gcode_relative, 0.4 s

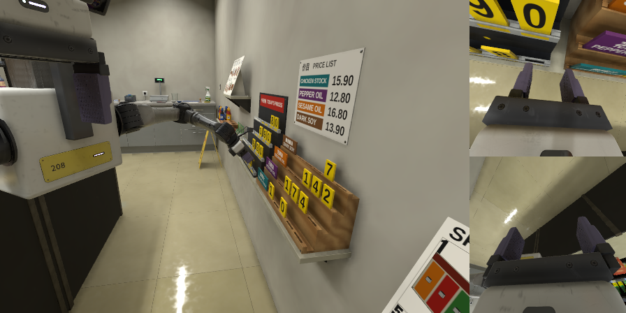R 518 -294 420, 0 0 -100, 0 -100 0, 94. L 431 574 107, 56 36 -74, 54 -84 0, 50. Base. Camera 757 -416 454, -35 88 -31, 93 38 2

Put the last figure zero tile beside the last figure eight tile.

T2 G91 G1 X47.7 Y-76.6 Z-0.6
